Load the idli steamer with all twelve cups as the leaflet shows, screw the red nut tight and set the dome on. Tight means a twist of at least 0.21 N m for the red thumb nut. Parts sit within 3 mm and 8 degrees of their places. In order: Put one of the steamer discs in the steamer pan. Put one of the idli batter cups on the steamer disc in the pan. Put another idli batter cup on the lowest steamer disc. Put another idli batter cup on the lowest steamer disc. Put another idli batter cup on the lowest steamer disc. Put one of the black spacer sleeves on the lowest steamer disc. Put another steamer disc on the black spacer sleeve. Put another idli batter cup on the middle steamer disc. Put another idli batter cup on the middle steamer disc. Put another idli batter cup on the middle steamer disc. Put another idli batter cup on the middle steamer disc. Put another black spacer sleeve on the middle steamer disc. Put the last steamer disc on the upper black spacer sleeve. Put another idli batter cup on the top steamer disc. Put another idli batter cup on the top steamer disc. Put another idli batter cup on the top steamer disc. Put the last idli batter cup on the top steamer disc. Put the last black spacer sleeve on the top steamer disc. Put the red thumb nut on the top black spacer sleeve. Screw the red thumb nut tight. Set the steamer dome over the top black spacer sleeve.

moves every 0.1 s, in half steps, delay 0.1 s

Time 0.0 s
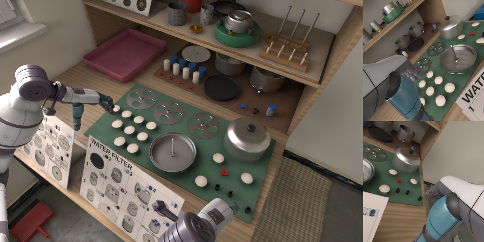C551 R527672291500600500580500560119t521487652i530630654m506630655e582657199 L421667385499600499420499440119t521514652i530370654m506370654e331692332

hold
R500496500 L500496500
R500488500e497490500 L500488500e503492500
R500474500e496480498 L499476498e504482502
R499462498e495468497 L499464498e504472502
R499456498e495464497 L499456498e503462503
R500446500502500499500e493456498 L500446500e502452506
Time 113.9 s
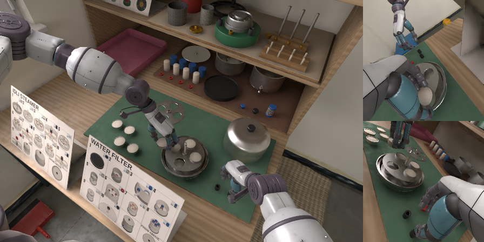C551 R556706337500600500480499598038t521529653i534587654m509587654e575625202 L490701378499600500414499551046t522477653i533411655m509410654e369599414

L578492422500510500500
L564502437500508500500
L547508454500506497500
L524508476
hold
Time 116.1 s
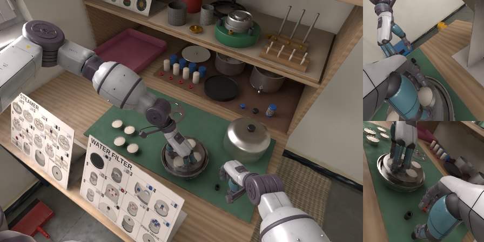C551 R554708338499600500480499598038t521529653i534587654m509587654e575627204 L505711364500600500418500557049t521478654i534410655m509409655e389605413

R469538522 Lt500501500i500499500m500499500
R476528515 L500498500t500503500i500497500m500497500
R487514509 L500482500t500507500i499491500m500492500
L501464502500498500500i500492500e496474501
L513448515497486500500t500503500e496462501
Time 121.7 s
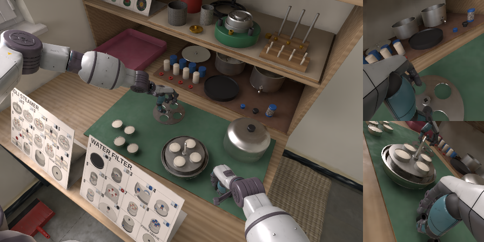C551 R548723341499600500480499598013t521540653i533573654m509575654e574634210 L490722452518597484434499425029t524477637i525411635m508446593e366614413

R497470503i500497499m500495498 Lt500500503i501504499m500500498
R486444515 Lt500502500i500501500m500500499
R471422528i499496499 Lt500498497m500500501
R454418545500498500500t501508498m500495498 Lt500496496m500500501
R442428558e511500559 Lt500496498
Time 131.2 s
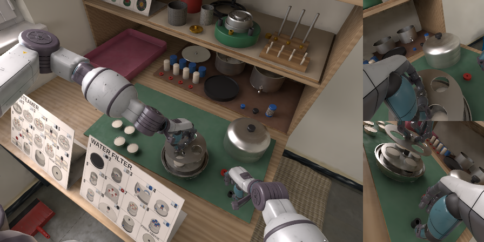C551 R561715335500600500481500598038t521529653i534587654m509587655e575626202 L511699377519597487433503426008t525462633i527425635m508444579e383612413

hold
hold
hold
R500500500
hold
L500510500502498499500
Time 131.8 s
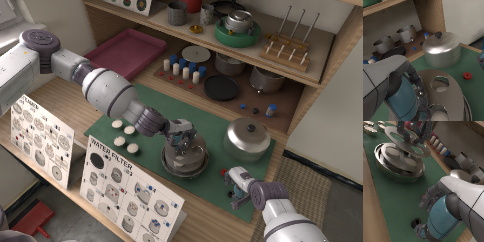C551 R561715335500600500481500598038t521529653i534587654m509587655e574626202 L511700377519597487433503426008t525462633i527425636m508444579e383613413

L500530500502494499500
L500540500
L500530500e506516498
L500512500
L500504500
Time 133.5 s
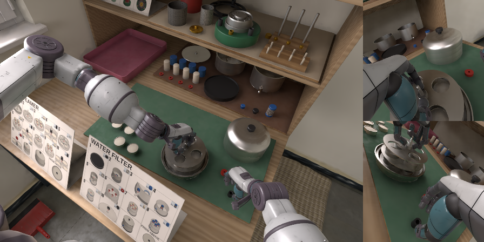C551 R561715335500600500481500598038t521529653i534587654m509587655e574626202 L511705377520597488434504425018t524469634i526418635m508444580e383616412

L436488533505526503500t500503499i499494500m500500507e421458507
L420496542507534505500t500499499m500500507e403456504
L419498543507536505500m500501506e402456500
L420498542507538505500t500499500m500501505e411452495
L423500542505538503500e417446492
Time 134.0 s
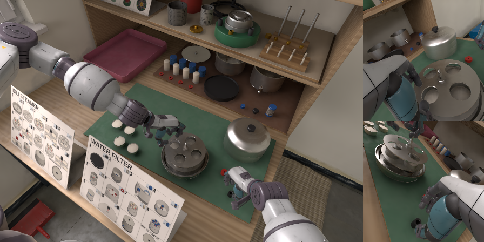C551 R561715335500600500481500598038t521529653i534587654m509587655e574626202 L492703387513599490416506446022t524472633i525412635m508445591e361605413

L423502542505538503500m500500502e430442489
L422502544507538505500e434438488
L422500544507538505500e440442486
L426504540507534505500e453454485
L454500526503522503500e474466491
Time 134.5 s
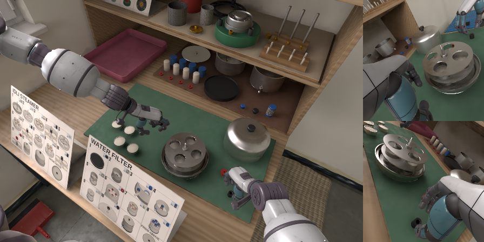C551 R561715335500600500481500598038t521529653i534587654m509587655e574626202 L472703398507599493403506477022t524471633i525412635m508445593e344592409

L484500512
hold
hold
L500500500501500502500
hold
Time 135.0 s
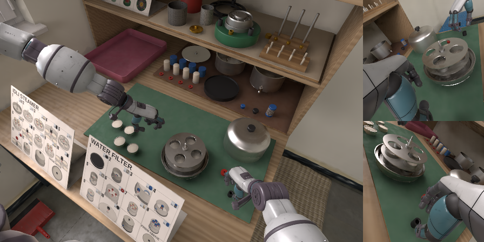C551 R561715335500600500481500598038t521529653i534587654m509587655e575627202 L470703399506600493402505481022t524471633i525412635m508445593e344590409

Lt500501502i500498503m500500501
Lt501507510i500490512m499499514
Lt501522519i503475519m498488538
Lt501534517i503465514m499454555
Lt498532509i506471505m501429545
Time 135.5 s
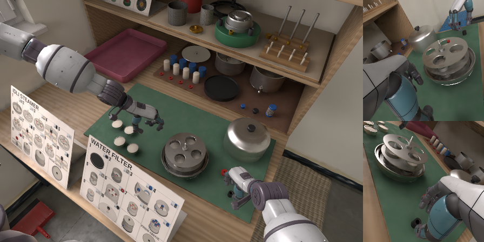C551 R561715335500600500481500598038t521529653i534587654m509587655e575627202 L470703399506600493402505481048t525485648i526393652m507441620e343590409

Lt497520501i507485500m502437522
Lt497508499m502470504
Lt498504499i503498500m501488500
hold
hold
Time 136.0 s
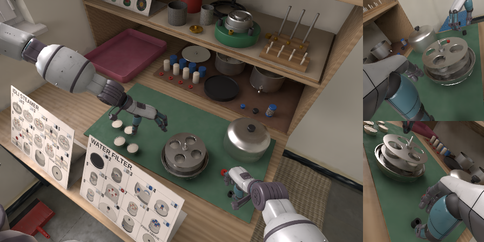C551 R561715335500600500481500598038t521529653i534587654m509587655e575627202 L470703399506600493402505481119t522513652i533370654m509372655e343590409

hold
L484504509501506502500t500493502i500504501m500503500e492494497
L469508516501514502500t500489502i500507501m500507500e485486495
L457512524504520502500t500487501i500509500m500510499e486474493
L453516525504522502500t500489500i500507499m500511500e492468494
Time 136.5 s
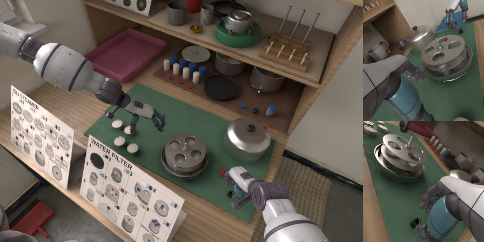C551 R561716335500600500481500598038t521529653i534587654m509587655e575627202 L464705402504600494401504489105t522503654i533380657m509376655e341588408

L454510529504522502500t500491499m500511500e488472492
L454516526504522505500t500491500i500505499m500511500e475504492
L454518526505522503500t500490500i501507500m500511500e450540488
L451520526505524503500t500495500i501509500m500510500e432570482
L444520533504528502500t500497500i500510500m500505500e431574478
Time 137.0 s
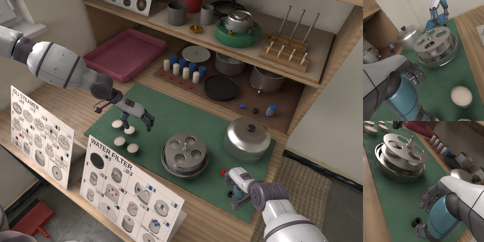C551 R561715335500600500481500598038t521529653i534587654m509587655e574627202 L453708408502600498400502507080t522490654i534389655m509392655e335589406

L440532528505530503500t500498500i500504500m500504500e446566480
L456530525505526503500t500502500i500499500m501500500e471544488
L475524517504518502500t500497500i500501500m500503500e490522495
Lt500501500i500501500m500501500
L497506503t500499500i500501500
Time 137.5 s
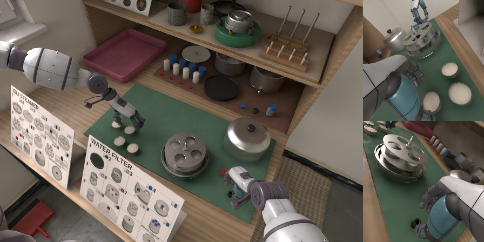C551 R561715335500600500481500598038t521529653i534587654m509587655e574626202 L442715414500600501404500528071t522488653i534395655m509397655e324602402

Lt500493500i500503500m500503500
Lt500499500i500502500m500499500
Li500501500
L502502499t499500500i500501500m500501500
L500518497t500496500i500504500m500505500
L498538494498500501500i500505500
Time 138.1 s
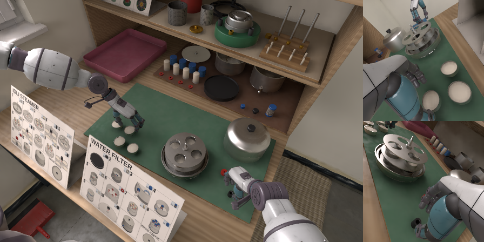C551 R561715335500600500481500598038t521529653i534587654m509587655e574626202 L442715414500600501404500528069t522486654i534397655m509397655e324602402

L496542495t500496500i500505500m500505500
L499530498t500496500i500505500m500505500
L501516502t500496500i500505500m500505500
Lt500496500i500505500m500505500
Lt500496500i500506500m500505500
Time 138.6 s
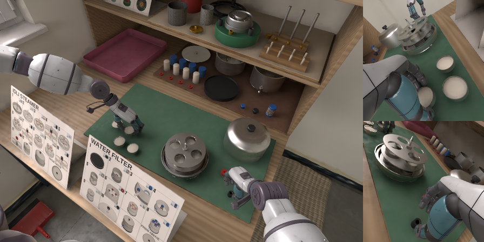C551 R561715335500600500481500598038t521529653i534587654m509587655e574626202 L442723414500600500404500528053t522480654i534406655m509406655e326607403

Lt500501500i500506500m500505500
Li500506500m500501500
Lt500497499i500501499m500501499
Lt500489499i500502499m500502499
Lt501484498i499504499m500506498
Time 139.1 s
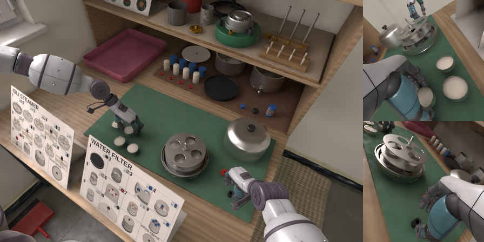C551 R561715335500600500481500598038t521529653i534587654m509587655e574626202 L442723413500600501404500528049t522480654i534412655m509410655e326606403

Lt501484498i499506499m500507498
L500498500i499508499m500508498
L500488500
L502476499
L525462486500492500500e501486502
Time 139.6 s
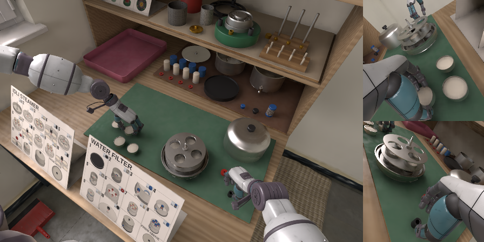C551 R561715335500600500481500598038t521529653i534587654m509587655e574626202 L442722414500600501404500528046t522477653i534411655m509410654e326606403

L555452469500484500500e518484508
L578446456500478500500e530486514
L583450452500474500500e533498514
L583454452500472500500e540504516
L582454454499470498500
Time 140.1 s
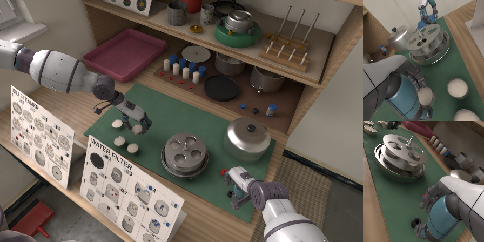C551 R561715335500600500481500598038t521529653i534587654m509587655e574626202 L455711406499600501401499514046t522477653i534411655m509410654e330603405

L584452454499470498500
L586454453500470500500
L587456451502470499500
L587456451502470499500e577514519
L587460451502470499500e587512518
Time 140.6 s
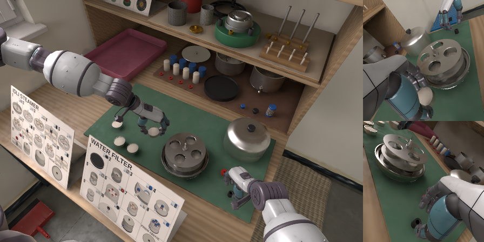C551 R561715335500600500481500598038t521529653i534587654m509587655e574626202 L477699394499600500401499487046t522477653i534411655m509410654e345606410

L587462451502470499500e595510516
L576478456499474498500e590514510
L558494466500480500500e573516506
L534502481500486500500e547514502
L513502491e521508500
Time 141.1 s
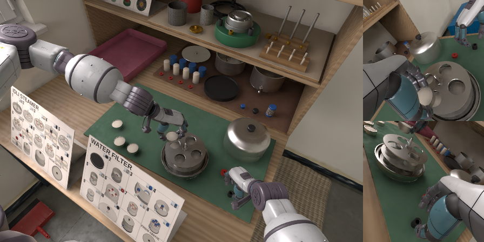C551 R561715335500600500481500598038t521529653i534587654m509587655e574626202 L498692383499600500407499464046t522477653i534411655m509410654e368609413

L502500499e503502500
L499500498502502499500e500498500
Le497500500
L500500500
hold
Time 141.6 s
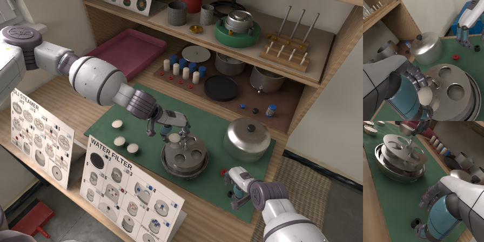C551 R561715335500600500481500598038t521529653i534587654m509587655e574626202 L499692382500600501408500462046t522477653i534411655m509410654e370610413

L501518502
L503538503501500502500
L501546502
L501536502
L498524501e504510499
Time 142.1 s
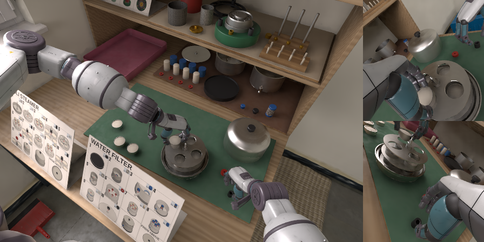C551 R561715335500600500481500598038t521529653i534587654m509587655e574626202 L500699382499600501408499462046t522477653i534411655m509410654e371615413

L498516501
L499508498
hold
hold
L500502500t501486498i499507499
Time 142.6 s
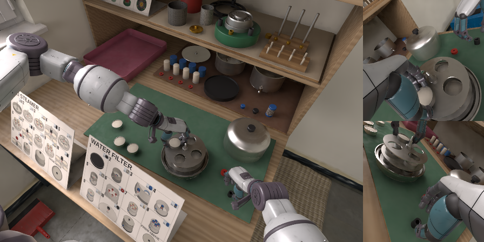C551 R561715335500600500481500598038t521529653i534587654m509587655e574626202 L500702382499600501408499462046t522477653i534411655m509410654e372616413

L500504500t501494499i500503499m500503499
Lt500501500i500499500m500499500
hold
L500502500498500501500i500499500m500499500
L500500500t500501500i500498500m500499500
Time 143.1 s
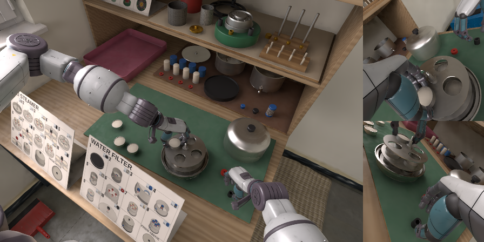C551 R561715335500600500481500598038t521529653i534587654m509587655e574626202 L500702382499600501408500462049t522479654i534411655m509409654e372616413

L500484500t500501500i500497500m500498500
L495466504500502500500t500505500i500492500m500494500
L469458519500510500500t500507500i500489500m500491500e456462501
L435468535500520500500t500508500i500490500m500490500e421454497
L410488548500528500500t500504500e394460491
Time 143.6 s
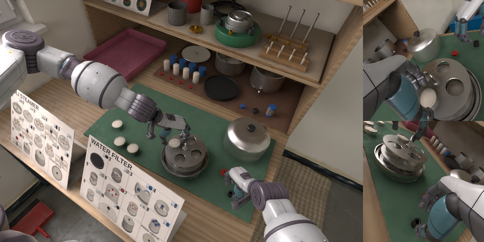C551 R561715335500600500481500598038t521529653i534587654m509587655e574626202 L496696385499600501406499466063t521484654i534401655m509402655e363609413

L401508553500530500500e386472484
L399520558498530501500e392474479
L399524558498530501500e400472475
L399524558498528501500e408474473
L399526555498528501500e418480473
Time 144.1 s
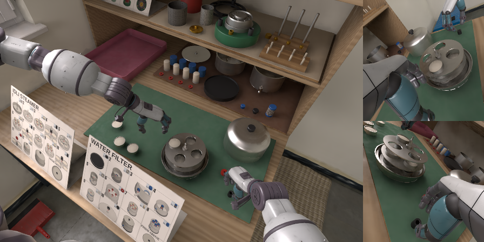C551 R561715335500600500481500598038t521529653i534587654m509587655e574626202 L470699398499600501400499492070t521487654i534397654m509397654e336603407

L401526556498528501500e426488472
L404526556498528501500e430502471
L402530555498530501500e434514469
L402532555498530501500e440522470
L402534555498530501500e450524472
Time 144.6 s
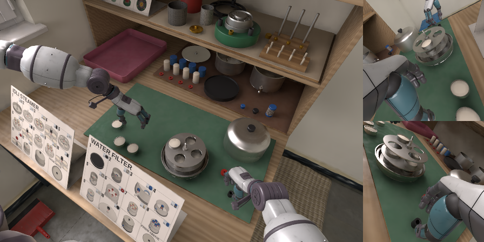C551 R561715335500600500481500598038t521529653i534587654m509587655e574626202 L445706412500600501402500518070t521487654i534397654m509397654e318604399

L404538554498528501500e462524477
L422538544500524500500
L444540530500520503500
L472526516500512503500
hold
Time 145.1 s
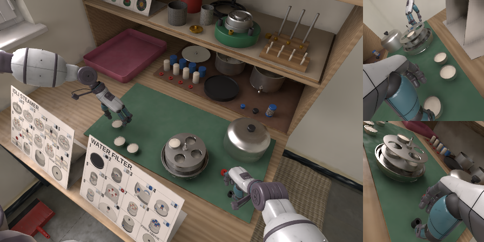C551 R561715335500600500481500598038t521529653i534587654m509587655e574626202 L426714422500600501407500538070t521487654i534397654m509397654e312608395

hold
L500502500
L499504498t500497500i500502500m500501500
L497520500t500494500i500505500m500505500
L494538500
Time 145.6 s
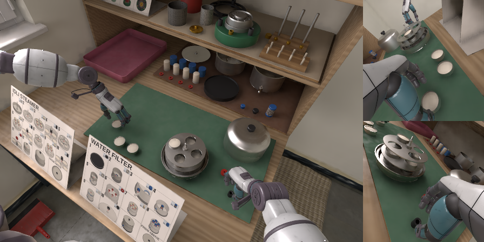C551 R561715335500600500481500598038t521529653i534587654m509587655e574626202 L425716423500600501408499539069t521487654i534397654m509397654e312609396

L496540501t500496500i500505500m500505500
L498528501t500496500i500505500m500505500
L500514500i500505500m500505500
Lt500496500i500505500m500505500
Lt500496500i500505500m500505500
